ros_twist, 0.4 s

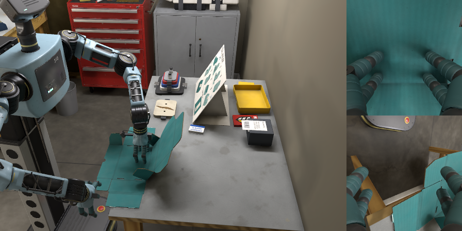R 337 -268 823, -6 55 -83, -10 83 55, 100, tips 19 -58 131, 19 59 131, -19 58 131, -19 -59 131. L 454 24 817, 0 0 -100, -10 99 0, 57, tips 19 37 131, 19 -36 131, -19 -41 131, -19 37 131. Base. Camera 825 -1050 1826, -17 80 -58, 98 20 -1

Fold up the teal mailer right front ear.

right_twist: {linear: {x: 0.005, y: 0.000, z: -0.141}, angular: {x: 0.37, y: 0.05, z: 0.01}}
right_gripper: {position: 0.100}
right_thumb: {thumb_x: 0.000, thumb_y: 0.000, thumb_z: 0.000}
right_index: {index_x: 0.000, index_y: 0.000, index_z: 0.000}
right_middle: {middle_x: 0.000, middle_y: 0.000, middle_z: 0.000}
right_ring: {ring_x: 0.000, ring_y: 0.000, ring_z: 0.000}
left_twist: {linear: {x: 0.000, y: 0.000, z: 0.000}, angular: {x: 0.01, y: 0.00, z: 0.00}}
left_gripper: {position: 0.028}
left_thumb: {thumb_x: -0.002, thumb_y: -0.026, thumb_z: -0.004}
left_index: {index_x: 0.000, index_y: 0.041, index_z: -0.008}
left_middle: {middle_x: 0.000, middle_y: 0.047, middle_z: -0.008}
left_ring: {ring_x: 0.000, ring_y: -0.043, ring_z: -0.009}
cmd_vel: {linear: {x: 0.000, y: 0.000}, angular: {z: 0.000}}
